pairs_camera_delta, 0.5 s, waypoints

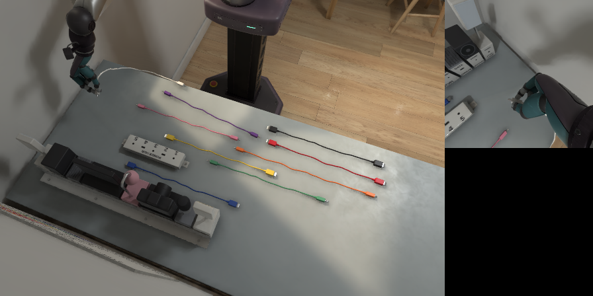R -439 -203 1069, 39 65 65, -91 20 35, 0, tips 16 37 124, 16 57 125, 7 45 63, -10 43 56, -22 42 51. Base. Camera 1797, -1 -43 -90

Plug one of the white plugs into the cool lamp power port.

position x=-104 y=+125 z=-16 rotation rx=-7.7 ry=-10.7 rz=+32.1 thumb thumb_x=+4 thumb_y=+26 thumb_z=-12 index index_x=+5 index_y=-26 index_z=-13 ring ring_x=+0 ring_y=+0 ring_z=+0 little little_x=+0 little_y=+0 little_z=+0 | base forward=+0 left=+0 turn_left=+0.0
